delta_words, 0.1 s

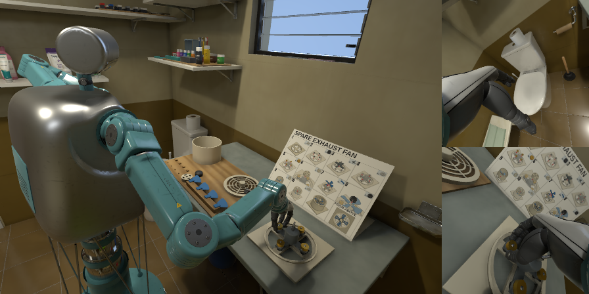R 231 583 612, -1 100 -1, 77 1 63, 22, tips 13 28 124, 23 64 125, 6 65 124. L -540 470 1222, 0 100 0, -28 0 -96, 96, tips 15 12 123, 21 -106 124, 4 -106 125. Base. Camera 627, 2 42 91, 100 -4 0

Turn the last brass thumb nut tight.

R right 1 up 1 ccw 23t500500500i501500500m500499500
